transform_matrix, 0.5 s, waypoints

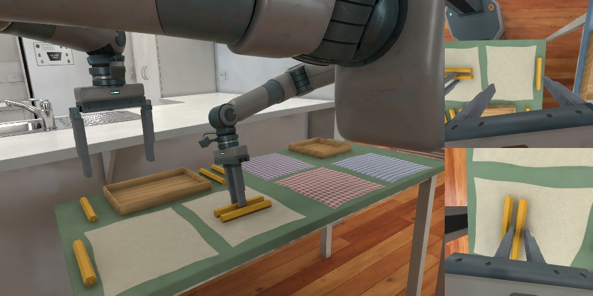R 460 53 25, -25 4 -97, 96 -14 -26, 28. L 465 388 226, 0 0 -100, 0 100 0, 128. Base. Camera -165 616 413, 75 -61 -25, -64 -77 -5
right matrix: 0.148 0.956 -0.254 0.460 0.989 -0.142 0.041 0.053 0.003 -0.257 -0.966 0.025; gripper: 0.028
left matrix: -1.000 0.000 -0.002 0.465 0.000 1.000 -0.002 0.388 0.002 -0.002 -1.000 0.226; gripper: 0.128
base: 0.000 0.000 0.000

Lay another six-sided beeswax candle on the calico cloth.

right matrix: 0.248 0.944 -0.219 0.485 0.968 -0.247 0.032 0.049 -0.024 -0.220 -0.975 0.072; gripper: 0.035
left matrix: -1.000 -0.001 -0.001 0.464 -0.001 1.000 -0.001 0.388 0.001 -0.001 -1.000 0.226
